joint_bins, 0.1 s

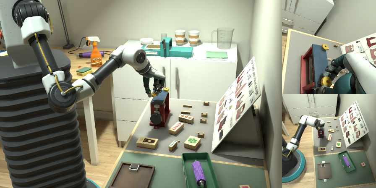R joints 1 39 119 41 -76 2, 437 -330 161, 0 0 -100, 96 29 0, 18, tips 15 30 124, 24 62 126, 5 63 125, -10 42 56, -22 42 51. Torso joints 424. Base. Camera -116 -1439 728, 37 83 -42, 90 -43 -4

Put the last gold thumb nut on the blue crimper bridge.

132 131 122 144 128 108 8 128 128 128 128 128 128 128 128 128 128 128 128 128 128 128 128 128 128 128
